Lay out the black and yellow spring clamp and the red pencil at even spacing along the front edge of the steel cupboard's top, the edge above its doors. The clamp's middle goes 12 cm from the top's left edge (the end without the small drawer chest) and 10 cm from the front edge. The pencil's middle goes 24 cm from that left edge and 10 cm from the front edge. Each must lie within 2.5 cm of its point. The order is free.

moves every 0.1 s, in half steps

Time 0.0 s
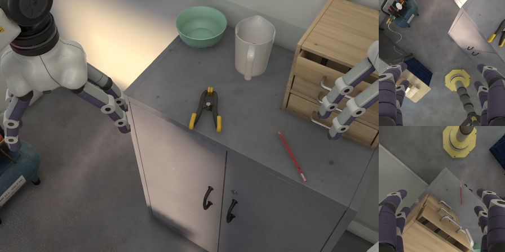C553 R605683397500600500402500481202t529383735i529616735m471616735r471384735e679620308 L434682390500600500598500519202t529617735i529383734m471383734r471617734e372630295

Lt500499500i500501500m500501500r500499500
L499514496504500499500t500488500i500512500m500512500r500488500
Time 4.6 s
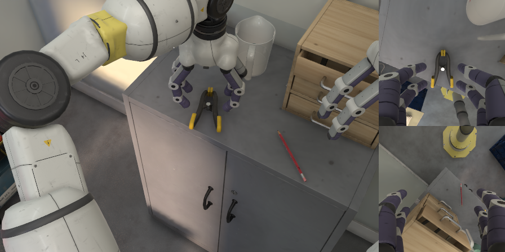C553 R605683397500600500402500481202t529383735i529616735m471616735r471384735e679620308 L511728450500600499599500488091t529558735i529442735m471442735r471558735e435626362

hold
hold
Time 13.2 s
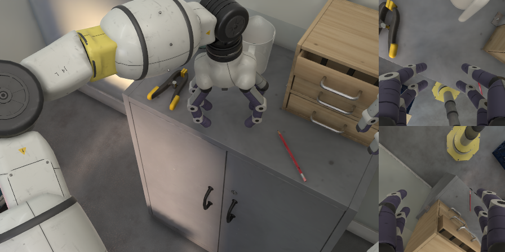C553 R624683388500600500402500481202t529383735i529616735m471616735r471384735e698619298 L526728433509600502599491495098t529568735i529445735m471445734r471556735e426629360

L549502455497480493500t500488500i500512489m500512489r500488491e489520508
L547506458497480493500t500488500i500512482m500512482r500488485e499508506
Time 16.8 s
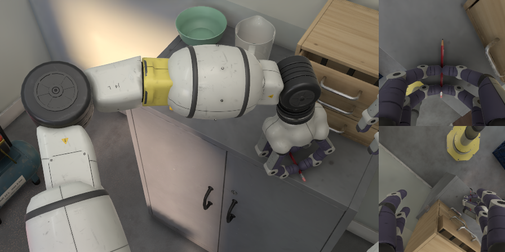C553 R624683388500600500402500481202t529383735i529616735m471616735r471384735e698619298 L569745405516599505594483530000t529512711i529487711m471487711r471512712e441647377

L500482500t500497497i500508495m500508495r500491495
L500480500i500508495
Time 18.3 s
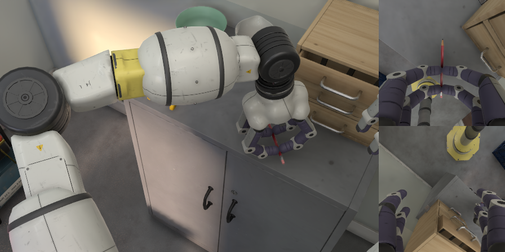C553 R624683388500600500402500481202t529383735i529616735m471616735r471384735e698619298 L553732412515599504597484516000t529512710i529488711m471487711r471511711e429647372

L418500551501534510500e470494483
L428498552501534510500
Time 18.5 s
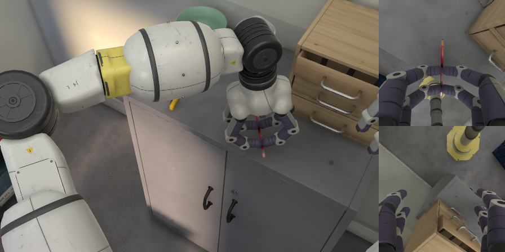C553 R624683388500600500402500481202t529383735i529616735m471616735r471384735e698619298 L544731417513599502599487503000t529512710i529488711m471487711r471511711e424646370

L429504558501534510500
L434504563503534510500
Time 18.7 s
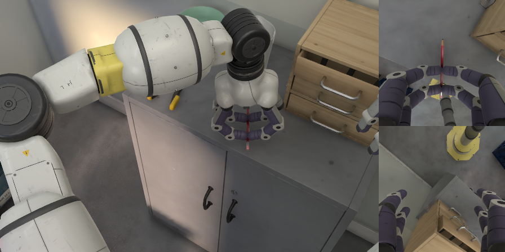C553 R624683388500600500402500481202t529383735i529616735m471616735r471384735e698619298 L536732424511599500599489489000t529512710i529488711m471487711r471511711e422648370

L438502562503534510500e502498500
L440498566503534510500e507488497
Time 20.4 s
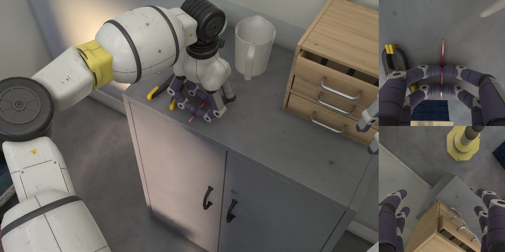C553 R624683388500600500402500481202t529383735i529616735m471616735r471384735e698619298 L507746453500600500585500447000t529512710i529488710m471488711r471511711e422653372

L500500500t500499499i500504498m500504498r500496498
L500498500t500501500i500501500m500501500r500499500
Lt500502500i500498500m500498500r500502500
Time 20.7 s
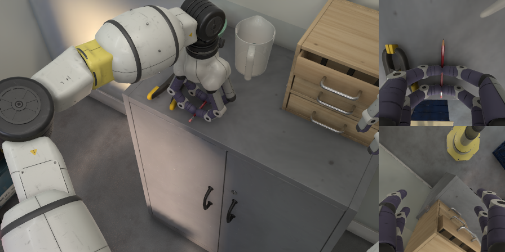C553 R624683388500600500402500481202t529383735i529616735m471616735r471384735e698619298 L507746453500600500585500447000t529513710i529488711m471487711r471511711e422653372

Lt500504500i500495500m500495500r500504500
L500494500t500509500i500489500m500490500r500512500
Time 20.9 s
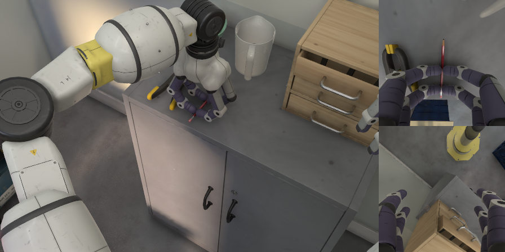C553 R624683388500600500402500481202t529383735i529616735m471616735r471384735e698619298 L507746453500600500585500447004t529515710i529486710m471485711r471513711e422653372

L500486500
L500470500r500507500
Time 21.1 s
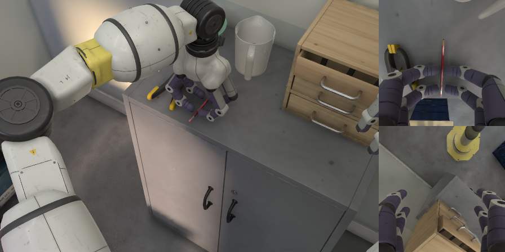C553 R624683388500600500402500481202t529383735i529616735m471616735r471384735e698619298 L507744453500600500585500447017t529521710i529479711m471478711r471522711e422652372

L500456500i500498500m500498500
L500440500t500510501i500490500m500491500r500509500
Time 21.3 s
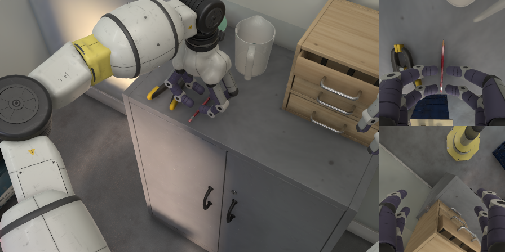C553 R624683388500600500402500481202t529383735i529616735m471616735r471384735e698619298 L507738453500600500585500447019t529522710i529478711m471477711r471522711e422650371

L500424500t500516506i500479513m500479513r500521513e509476493
L497414493t500521519i500478521m500478521r500522521e504474488
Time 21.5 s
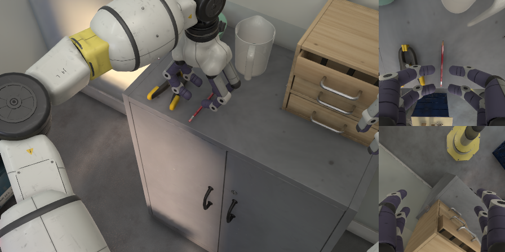C553 R624683388500600500402500481202t529383735i529616735m471616735r471384735e698619298 L507729453501600500585500447044t529534714i529464718m471465718r471535718e423647370

L488416482t500519522e495470481
L480428471i500492511m500491511r500509511e485472478
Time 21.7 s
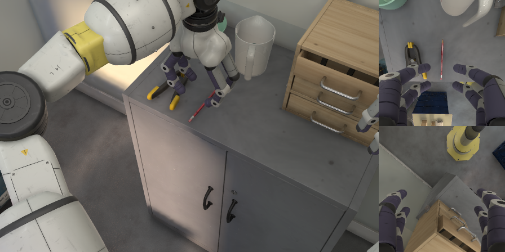C553 R624683388500600500402500481202t529383735i529616735m471616735r471384735e698619298 L506720450501600500585500447067t529547731i529454731m471454731r471546731e422644368

L477442464i500495505m500495505r500505505e475478474
L479460465t500502502e477486478
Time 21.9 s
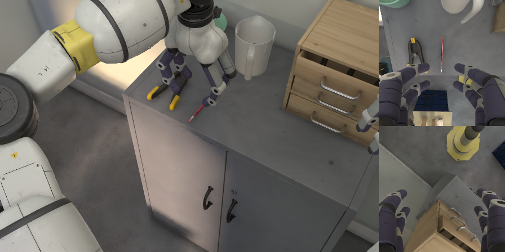C553 R624683388500600500402500481202t529383735i529616735m471616735r471384735e698619298 L503714446501600501585500447073t529549735i529451734m471450734r471550734e419642365

L484476473t500501500
R500500500 L490488484t500501500
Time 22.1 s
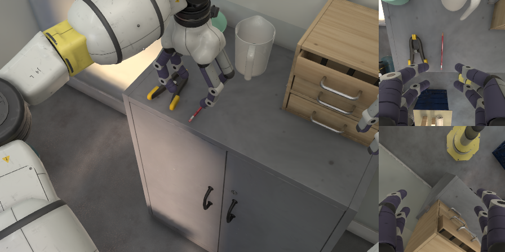C553 R624683388500600500402500481202t529383735i529616735m471616735r471384735e698619298 L502712444501600501585500447075t529550735i529450734m471449735r471550735e416641362

hold
hold
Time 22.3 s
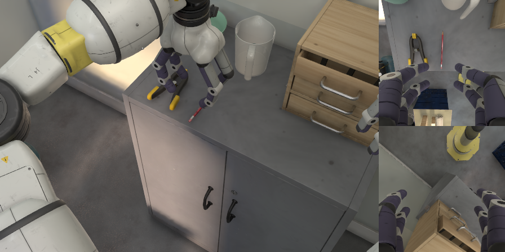C553 R624683388500600500402500481202t529383735i529616735m471616735r471384735e698619298 L501712443500600500585500447075t529550735i529450734m471449735r471550735e416640362

hold
hold
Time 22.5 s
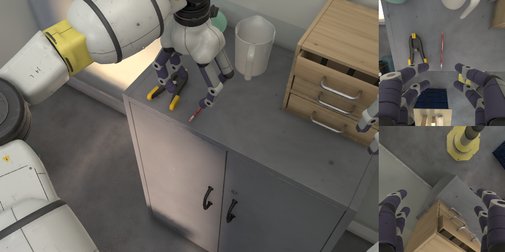C553 R624683388500600500402500481202t529383735i529616735m471616735r471384735e698619298 L501712443500600500585500447075t529550735i529450734m471449735r471550735e416640362

hold
hold
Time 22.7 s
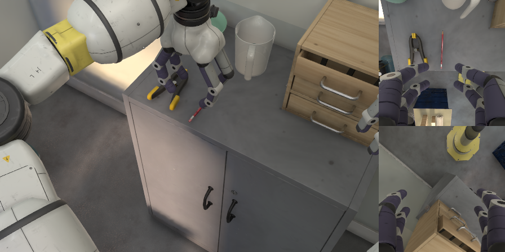C553 R624683388500600500402500481202t529383735i529616735m471616735r471384735e698619298 L501712443500600500585500447075t529550735i529450734m471449735r471550735e416640362

hold
hold
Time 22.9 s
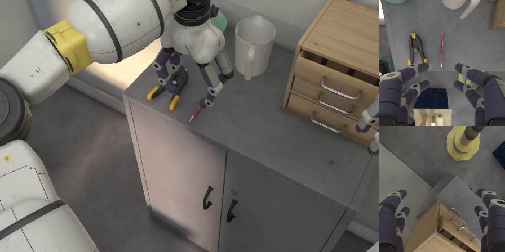C553 R624683388500600500402500481202t529383735i529616735m471616735r471384735e698619298 L501712443500600500585500447075t529550735i529450734m471449735r471550735e416640362

hold
hold
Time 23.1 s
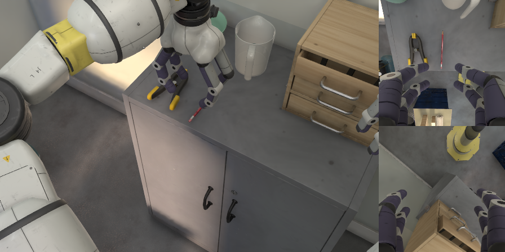C553 R624683388500600500402500481202t529383735i529616735m471616735r471384735e698619298 L501712443500600500585500447075t529550735i529450734m471449735r471550735e417640362

hold
hold
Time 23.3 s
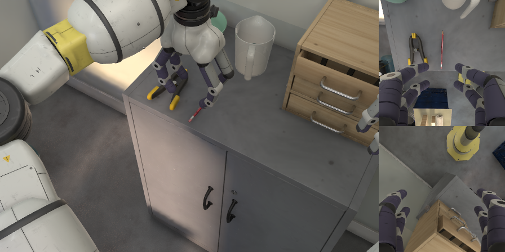C553 R624683388500600500402500481202t529383735i529616735m471616735r471384735e698619298 L501712443500600500585500447075t529550735i529450734m471449735r471550735e417640362

done
